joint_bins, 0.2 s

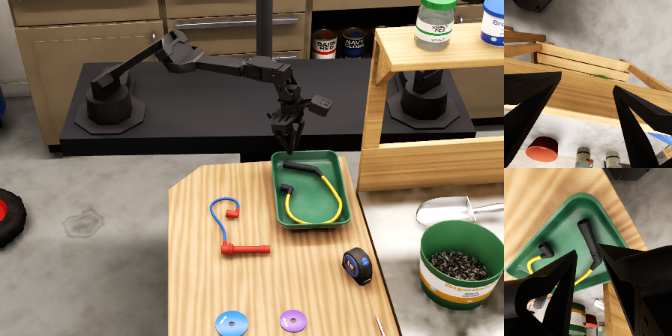R joints 61 51 32 -7 85 -7, 376 55 947, 21 14 -97, -91 39 -14, 28. L joints -39 1 96 2 83 -38, 343 696 1018, 1 -2 -100, -3 100 -2, 66. Camera 1769 -62 2052, -77 1 -64, 2 100 -1

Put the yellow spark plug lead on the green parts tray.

128 116 121 128 144 128 109 128 128 128 128 128 128 255
